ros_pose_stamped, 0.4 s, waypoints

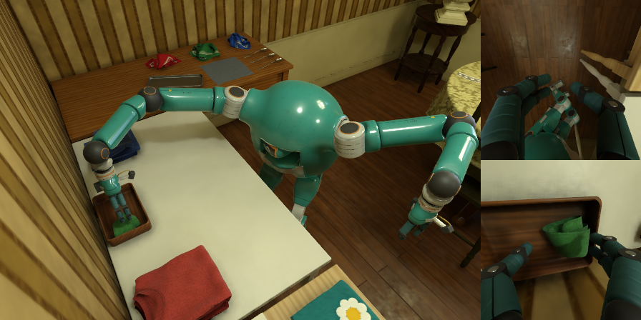R 640 -374 75, 10 18 -98, 48 85 21, 89, tips 0 -54 146, 12 52 147, -12 53 147. L 285 500 102, 0 -1 -100, 85 -52 1, 30, tips 0 24 146, 12 -23 146, -12 -23 147. Base. Camera 1003 306 958, -62 -35 -71, -49 87 -1
right_pose: {position: {x: 0.6397, y: -0.3735, z: 0.0755}, orientation: {x: 0.252, y: 0.962, z: 0.100, w: 0.025}}
right_gripper: {position: 0.0889}
right_thumb: {thumb_x: 0.0000, thumb_y: -0.0537, thumb_z: 0.1456}
right_index: {index_x: 0.0115, index_y: 0.0521, index_z: 0.1469}
right_middle: {middle_x: -0.0115, middle_y: 0.0526, middle_z: 0.1468}
left_pose: {position: {x: 0.2852, y: 0.4997, z: 0.1017}, orientation: {x: 0.872, y: 0.490, z: -0.004, w: 0.005}}
left_gripper: {position: 0.0301}
left_thumb: {thumb_x: 0.0000, thumb_y: 0.0243, thumb_z: 0.1456}
left_index: {index_x: 0.0115, index_y: -0.0229, index_z: 0.1462}
left_middle: {middle_x: -0.0115, middle_y: -0.0229, middle_z: 0.1465}
base: {forward: 0.0000, left: 0.0000, turn_left: 0.000}

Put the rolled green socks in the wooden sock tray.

right_pose: {position: {x: 0.6275, y: -0.3628, z: 0.0973}, orientation: {x: 0.252, y: 0.962, z: 0.101, w: 0.025}}
right_gripper: {position: 0.0898}
right_thumb: {thumb_x: 0.0000, thumb_y: -0.0539, thumb_z: 0.1455}
right_index: {index_x: 0.0115, index_y: 0.0526, index_z: 0.1468}
right_middle: {middle_x: -0.0115, middle_y: 0.0532, middle_z: 0.1467}
left_pose: {position: {x: 0.2857, y: 0.4989, z: 0.1016}, orientation: {x: 0.872, y: 0.490, z: -0.004, w: 0.005}}
left_gripper: {position: 0.0296}
left_thumb: {thumb_x: 0.0000, thumb_y: 0.0237, thumb_z: 0.1451}
left_index: {index_x: 0.0115, index_y: -0.0232, index_z: 0.1463}
left_middle: {middle_x: -0.0115, middle_y: -0.0233, middle_z: 0.1466}
base: {forward: 0.0001, left: 0.0003, turn_left: 0.000}
